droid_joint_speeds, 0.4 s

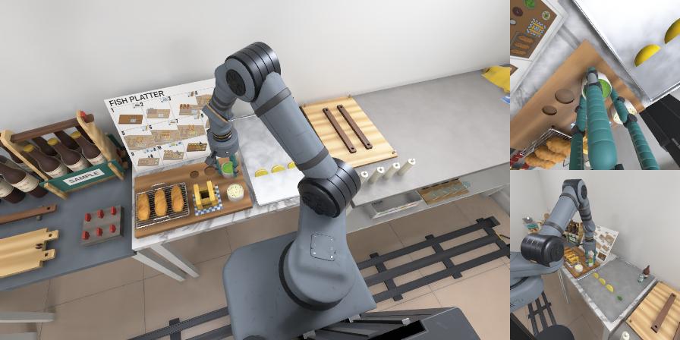R joints 28 -58 47 106 -9 33 22, 520 113 45, 0 -1 -100, 1 -100 1, 60. Torso joints 861. Base. Camera 8 150 802, 53 -15 -84, -27 -96 0

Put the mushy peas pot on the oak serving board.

[-0.01, 0.01, 0.01, -0.01, 0.00, 0.00, 0.00, 0.43, 0.000, 0.000, 0.000, 0.000]
